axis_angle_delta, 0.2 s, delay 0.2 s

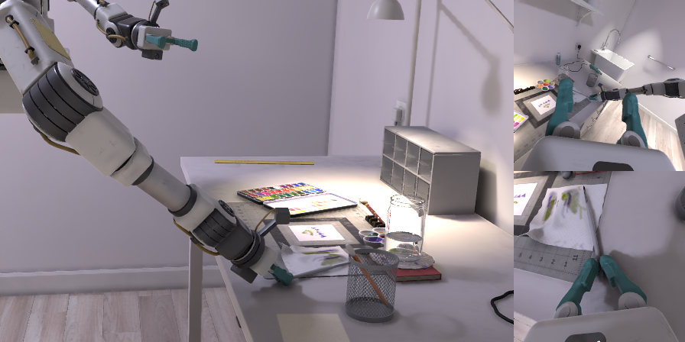R 526 -278 15, 72 26 -64, 34 -94 0, 4. L 377 86 398, 53 -85 -7, -84 -53 9, 72. Camera 188 -1420 505, 23 94 -24, 97 -23 4

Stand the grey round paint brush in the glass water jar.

right position: -0.1 0.1 0.2; rotation: 0.39 0.91 0.17 0.3; gripper: 0.4
left position: 0.0 0.0 0.0
